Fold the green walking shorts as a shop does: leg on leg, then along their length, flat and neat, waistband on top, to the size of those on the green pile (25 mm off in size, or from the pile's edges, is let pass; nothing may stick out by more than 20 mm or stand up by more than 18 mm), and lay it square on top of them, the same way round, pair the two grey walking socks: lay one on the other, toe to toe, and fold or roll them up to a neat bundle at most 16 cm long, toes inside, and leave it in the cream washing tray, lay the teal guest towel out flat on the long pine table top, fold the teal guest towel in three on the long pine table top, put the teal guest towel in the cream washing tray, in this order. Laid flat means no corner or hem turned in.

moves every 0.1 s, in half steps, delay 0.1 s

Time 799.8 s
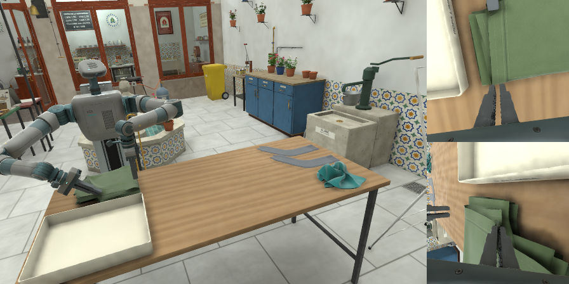C522 R346668514569567527435574484005e221620530 L390656526500600500465500594009e437587598

hold
hold
R500498502498500500490
hold
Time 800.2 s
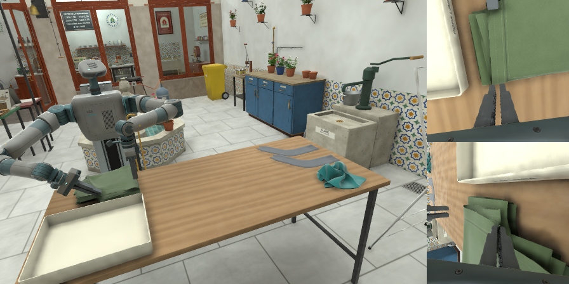C522 R345669514569567527435574484005e221620530 L390656526500600500465500594009e437587598

hold
hold
R502494500
R502490498
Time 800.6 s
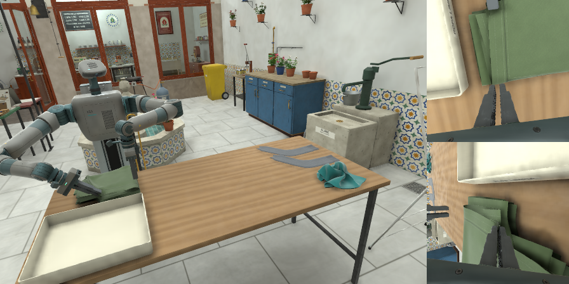C522 R345669514569567526435574484004e221620530 L390656526500600500465500594009e437587598

R504486496
R506484497
R506484497
R506484497
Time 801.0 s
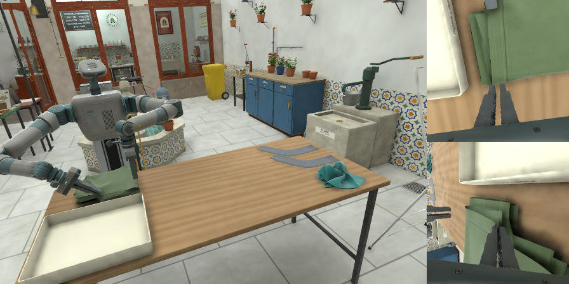C522 R346667513569567526435574484004e221619530 L390656526500600500465500594009e437587598

R508488495500498500500
R511494493500494500500
R513498491500492500500
R513500491500492500500
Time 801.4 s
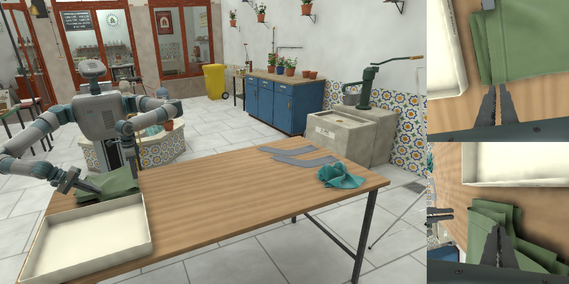C522 R347666512569567528435574483004e223619529 L389656526500600500465500594009e437587598

R513500491500492500500
R513498491500492500500
R513498489500492500500
R513498489500492500500
